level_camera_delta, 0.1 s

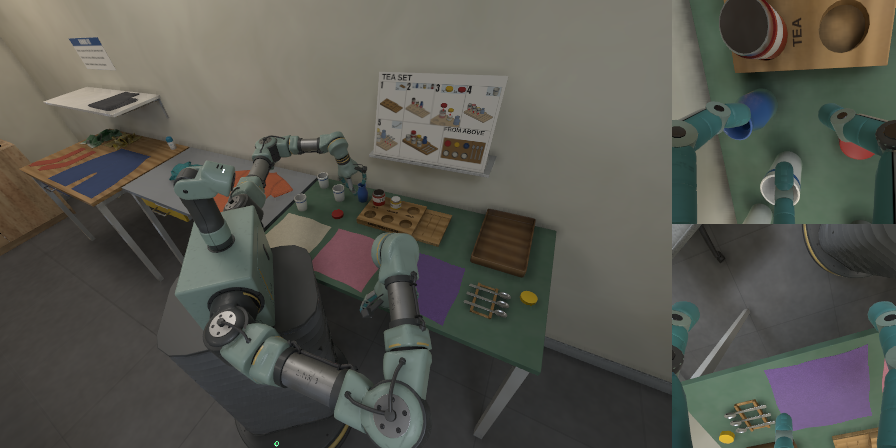R 62 695 416, 0 100 0, -19 0 98, 142, tips 0 -82 147, 71 41 147, -71 41 147. L -10 771 1114, 24 96 11, -8 13 -99, 64, tips 0 41 146, 35 -20 146, -35 -20 146. Base. Camera 892, -8 66 75, 99 13 0

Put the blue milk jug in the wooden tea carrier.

R500500500500500500500 L472498530500516500501t500500500i500500500m500500500 B500500500
